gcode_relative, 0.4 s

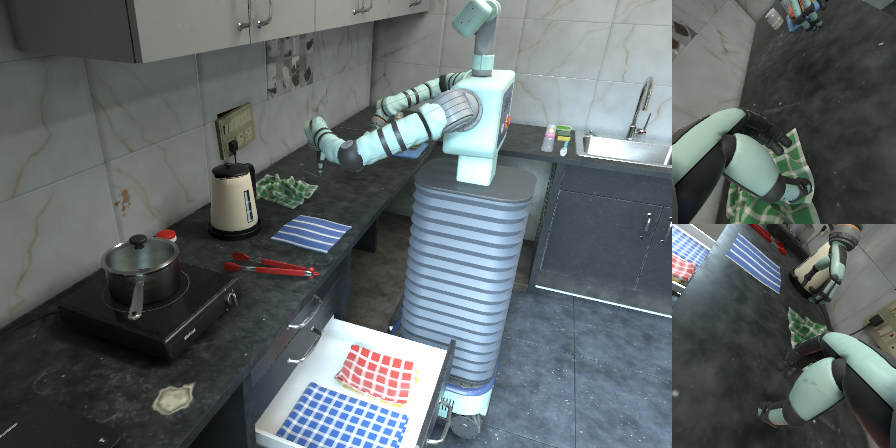R 437 -192 956, 0 0 -100, 47 88 0, 40, tips 13 13 104, 18 66 105, 3 65 105. L 532 63 956, 0 0 -100, -41 91 0, 40, tips 13 -13 104, 18 -65 105, 3 -66 105. Base. Camera -235 1621 1597, 37 -82 -45, -91 -42 2

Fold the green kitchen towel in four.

T1 G91 G1 X50.7 Y35.0 Z-12.0 A0.6 B-0.4 C-7.4 S41.7
T1 M100 (thumb) 0.1 -1.3 0.0
T1 M100 (index) 0.0 1.5 0.0
T2 G91 G1 X18.0 Y23.0 Z-12.5 A-0.5 B-0.7 C8.3 S41.7
T2 M100 (thumb) 0.3 1.6 0.0
T2 M100 (index) 0.0 -1.3 0.0
T2 M100 (middle) 0.0 -1.4 0.0
